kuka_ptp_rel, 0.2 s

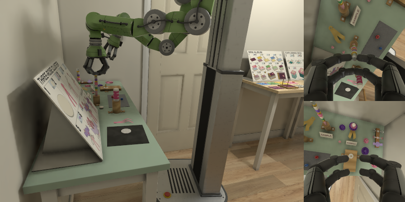R joints 8 -13 41 96 42 -123 102, 531 -261 216, 42 -6 -91, 34 -91 22, 22, tips 18 -19 131, 18 19 131, -18 19 131, -18 -19 130. L joints -22 5 71 19 141 117 -162, 540 15 162, 0 0 -100, -82 -58 0, 9, tips 18 12 130, 18 -13 130, -18 -6 130, -18 6 130. Torso joints 790. Base. Camera 336 1015 378, -8 -94 -33, -100 7 4

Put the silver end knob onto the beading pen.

R: PTP_REL {A1 -0.01, A2 -0.05, A3 0.03, A4 0.06, A5 0.01, A6 -0.03, A7 0.02}
L: PTP_REL {A1 0.11, A2 -0.36, A3 0.63, A4 -0.38, A5 0.21, A6 -0.56, A7 -4.77}
L: GRIP(0.0)
